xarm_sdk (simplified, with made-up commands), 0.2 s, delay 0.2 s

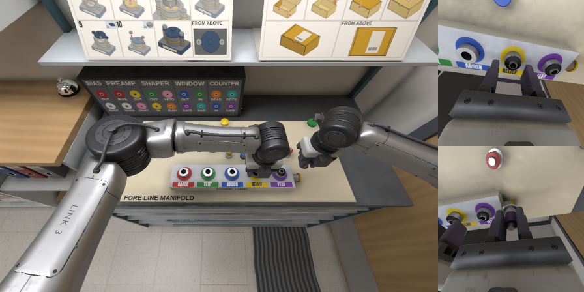R 473 -280 112, 0 -1 -100, 0 -100 1, 21. L 449 -124 89, 0 0 -100, 0 -100 0, 43. Base. Head 0 59. Camera 228 0 605, 52 0 -85, 0 -100 0
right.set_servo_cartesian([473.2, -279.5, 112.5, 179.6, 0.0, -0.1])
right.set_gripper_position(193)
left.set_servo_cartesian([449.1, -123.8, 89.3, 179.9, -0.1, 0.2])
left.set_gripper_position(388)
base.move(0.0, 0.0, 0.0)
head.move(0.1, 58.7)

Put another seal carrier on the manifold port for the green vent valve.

right.set_servo_cartesian([457.1, -215.3, 135.7, 179.8, 0.1, 0.0])
right.set_gripper_position(0)
left.set_servo_cartesian([472.5, -42.4, 106.9, 179.9, 0.0, 0.2])
base.move(0.0, 0.2, 0.0)
head.move(0.0, 58.7)
